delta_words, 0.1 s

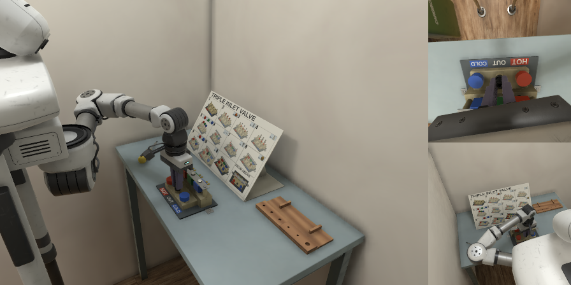R -112 588 821, 0 100 0, -66 0 76, 12. Base. Camera 646, 1 47 88, 100 -1 0

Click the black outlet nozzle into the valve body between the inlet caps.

R open 15 B500500500
